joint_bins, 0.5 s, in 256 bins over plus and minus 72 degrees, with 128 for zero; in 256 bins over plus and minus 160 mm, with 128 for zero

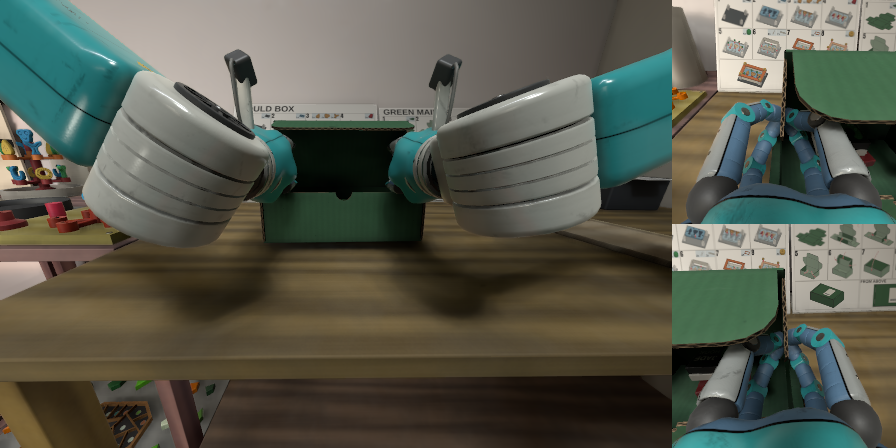R joints 86 40 -94 126 -4 -104 -114, 518 -105 108, 100 -2 -6, -5 -69 -72, 0, tips 0 -5 121, 9 0 121, 0 8 123, -6 0 122. L joints 102 33 -108 124 7 -107 -98, 513 88 112, 100 2 -3, 4 -69 72, 0, tips 0 5 121, 9 0 119, 0 -9 123, -6 0 122. Torso joints 389. Base. Head 0 17. Camera 169 0 126, 96 0 -29, 0 -100 0

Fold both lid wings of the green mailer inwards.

128 127 128 132 128 123 128 0 128 128 127 129 129 129 128 128 126 128 128 127 128 127 128 132 128 122 129 0 128 129 130 132 128 132 128 128 130 126 128 131 128 128 128 128 128 128
